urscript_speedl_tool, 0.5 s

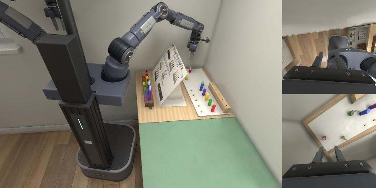R 379 644 1138, 1 100 -2, -37 -1 -93, 38. L -525 383 1073, 0 100 0, 99 0 -15, 40. Base. Camera 806, -1 67 74, 100 2 0

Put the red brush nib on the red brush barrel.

speedl(in_tool([0.018, -0.041, 0.111, 0.01, -0.04, -0.34]), a=5) # right
rq_move(168) # right
speedl(in_tool([0.000, 0.001, 0.000, 0.00, 0.00, 0.00]), a=5) # left
rq_move(161) # left
set_base([0.000, 0.000, 0.000])
